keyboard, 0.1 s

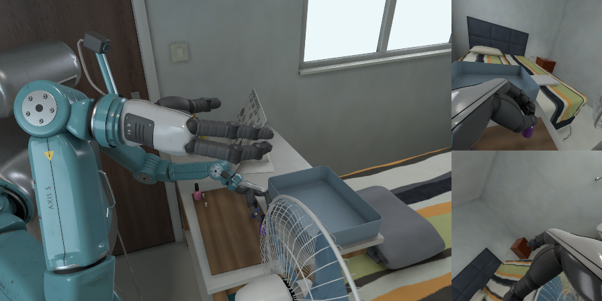R 4 164 365, 84 18 51, 51 6 -86, 96, tips 15 -12 123, 21 106 124, 4 106 125. L 88 698 765, 19 60 -78, -97 -1 -24, 9, tips 15 -33 124, 24 -57 125, 6 -58 126. Base. Camera 805, -3 50 87, 100 5 0

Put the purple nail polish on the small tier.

L> a8 r12 w19 q1 x9 thumb 0 -2 -1 middle 0 1 0
